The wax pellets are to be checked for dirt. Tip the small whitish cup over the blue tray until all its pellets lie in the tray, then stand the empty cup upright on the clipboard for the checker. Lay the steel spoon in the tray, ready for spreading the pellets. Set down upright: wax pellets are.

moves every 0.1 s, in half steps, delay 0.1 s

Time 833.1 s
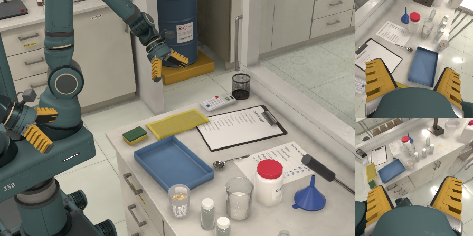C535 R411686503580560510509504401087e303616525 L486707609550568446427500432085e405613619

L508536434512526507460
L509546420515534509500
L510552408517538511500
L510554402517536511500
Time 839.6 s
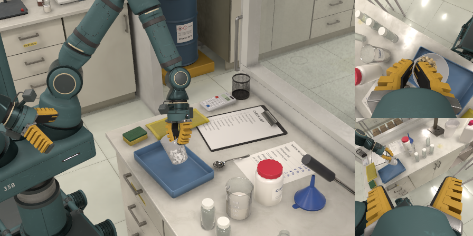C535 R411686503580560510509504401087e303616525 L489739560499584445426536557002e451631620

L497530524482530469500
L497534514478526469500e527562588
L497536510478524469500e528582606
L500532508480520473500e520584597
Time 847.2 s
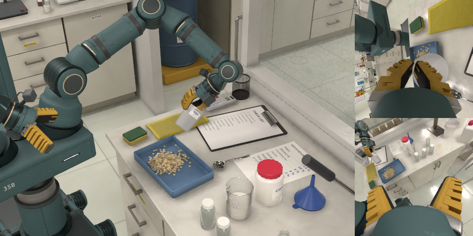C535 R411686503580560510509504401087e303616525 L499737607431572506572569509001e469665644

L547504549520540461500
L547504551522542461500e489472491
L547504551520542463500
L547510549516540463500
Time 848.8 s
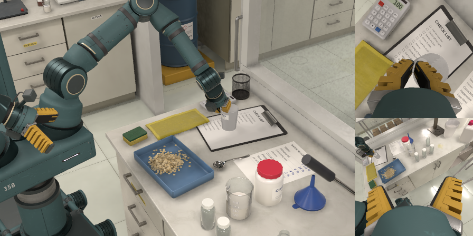C535 R411686503580560510509504401087e303616525 L529763636528589535584495446001e462664654

L500506500
hold
hold
L500502500500500500531
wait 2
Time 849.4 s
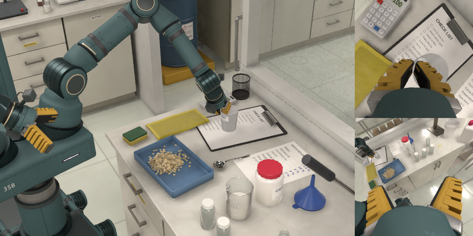C535 R411686503580560510509504401087e302617525 L529764636529589535584494446001e462665654

hold
hold
hold
hold
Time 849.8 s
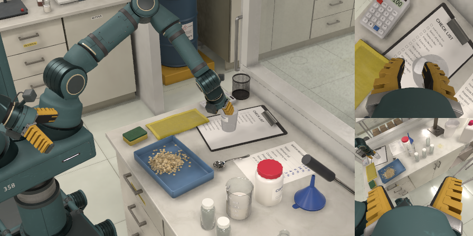C535 R411686503580560510509504401087e302617525 L529765636528589535584494446038e462665654

hold
L500490500
L500478500
L500458498500502500500
L500444492500504500500
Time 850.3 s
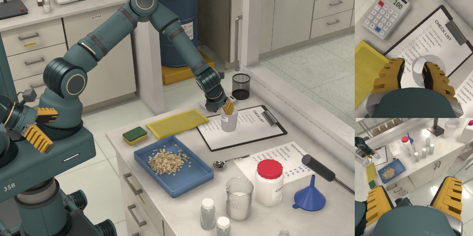C535 R411686503580560510509504401087e302617525 L529760636529589535584494446038e461662653

L502438474500508500500e483458487
L503446456502514502500e491468483
L506472434502520502500e507488480
L507500414502524502500e523508477
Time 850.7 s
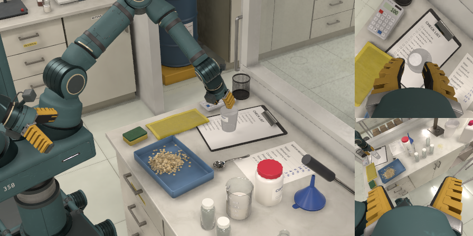C535 R411686503580560510509504401087e303616525 L530750628531589533579495438038e459655650

L508526404500526504500e538530476
L508542404502526504500e546544475
L510552408502526504500e550554473
L507556410502526502500e548556471
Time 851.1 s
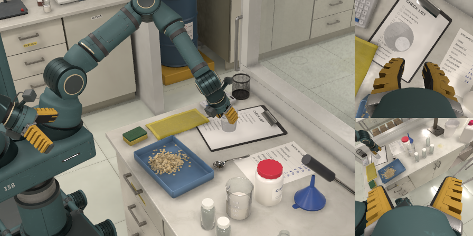C535 R411686503580560510509504401087e302617525 L531756611534590529568498426038e465660646

L507558410500526502500e546558467
L507556410500526502500e544558463
L507552418500524502500e538554462
L504546428500520502500e532548464
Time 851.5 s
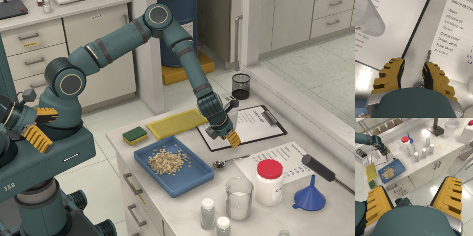C535 R411686503580560510509504401087e302616525 L533767593537590523553499415038e475672639

L503534450500514502500e522536473
L502518470500510502500e513520483
L501508486e507510490
Le502504498
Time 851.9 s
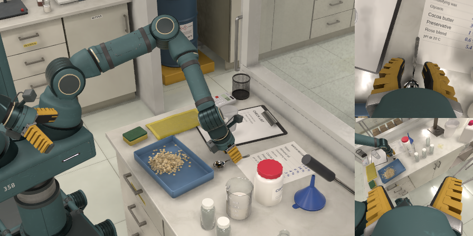C535 R411686503580560510509504401087e302616525 L533774583538591519545501411038e480680633

hold
L500500500
hold
L502504500
L504506500
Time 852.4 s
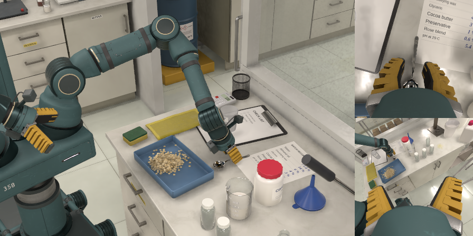C535 R411686503580560510509504401087e303616525 L533774583538591519545500411038e480680633

L506510500500498500500
L506510500
L506510502
L504510502
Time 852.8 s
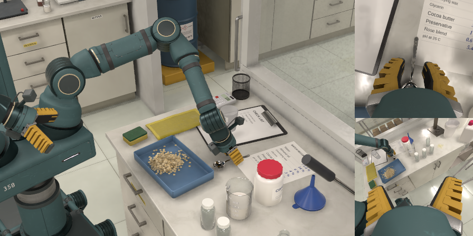C535 R411686503580560510509504401087e303616525 L535776583538591520546500411038e481682632

L502510500
L500512500
L500512500
L500512500
